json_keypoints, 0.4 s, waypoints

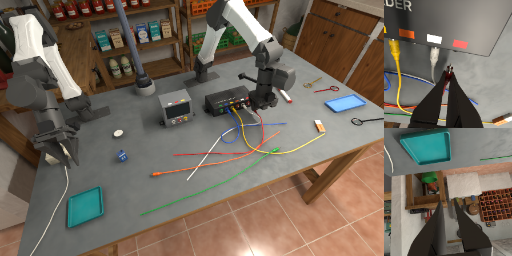R 450 -312 154, 76 -2 -64, 0 100 -3, 19. L 418 363 40, 13 -2 -99, 12 99 0, 10. Camera 872 -115 599, -63 26 -73, 44 90 -6
{"right": {"points": [357.9, -310.0, 231.0, 449.7, -331.7, 154.1, 449.6, -292.3, 153.0]}, "left": {"points": [402.6, 365.2, 158.5, 420.1, 377.5, 39.5, 416.4, 348.1, 39.6]}}

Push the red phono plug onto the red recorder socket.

{"right": {"points": [358.0, -309.9, 231.1, 449.7, -331.6, 154.2, 449.6, -292.3, 153.0]}, "left": {"points": [395.7, 366.2, 157.7, 412.5, 373.8, 38.7, 410.2, 353.9, 38.8]}}
